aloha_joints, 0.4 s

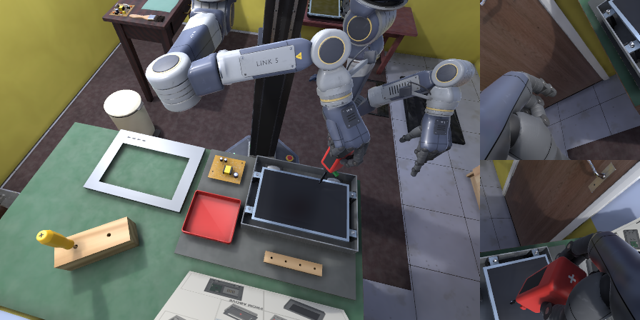R joints 3 94 -76 94 65 -82 56, 433 128 1103, -1 3 -100, 82 57 1, 36, tips 17 20 124, 24 70 125, 8 70 125, -10 43 56, -22 42 51. L joints 51 19 3 124 31 -115 -33, 342 391 975, 0 0 -100, -100 0 0, 72, tips 15 12 123, 15 -106 123, 6 -44 74, -10 -40 66, -21 -39 60. Torso joints 600. Base. Camera 760 -86 1576, -52 -3 -86, -8 100 1
[0.885, 0.326, 0.046, 2.160, 0.542, -2.003, -0.576, 0.75, 0.015, 0.012, 0.123, 0.015, -0.106, 0.123, 0.006, -0.044, 0.074, -0.010, -0.040, 0.066, -0.021, -0.039, 0.060, 0.056, 1.637, -1.318, 1.645, 1.126, -1.426, 0.978, 0.37, 0.017, 0.020, 0.124, 0.024, 0.070, 0.125, 0.008, 0.070, 0.125, -0.010, 0.043, 0.056, -0.022, 0.042, 0.051, 0.600, 0.000, 0.000, 0.000]

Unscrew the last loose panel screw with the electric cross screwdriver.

[0.886, 0.326, 0.046, 2.160, 0.541, -2.003, -0.576, 0.75, 0.015, 0.013, 0.123, 0.015, -0.106, 0.124, 0.006, -0.044, 0.074, -0.010, -0.040, 0.067, -0.021, -0.039, 0.060, 0.345, 1.623, -1.258, 1.922, 1.177, -1.495, 1.028, 0.22, 0.021, 0.060, 0.109, 0.021, 0.052, 0.120, 0.006, 0.049, 0.116, -0.010, 0.043, 0.056, -0.021, 0.041, 0.051, 0.600, 0.000, 0.000, 0.000]
